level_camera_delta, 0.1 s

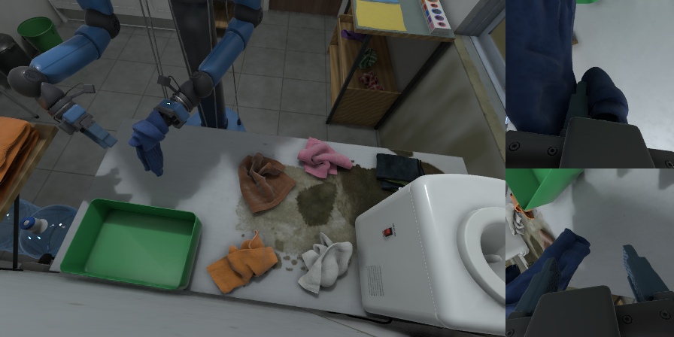R -429 605 395, 59 74 -32, -65 67 36, 80. L -281 540 375, -60 9 -79, 70 -41 -58, 10. Base. Camera 1540, 2 89 46, 100 -2 0

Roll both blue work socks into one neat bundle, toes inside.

L504492500488500485496 B500500500
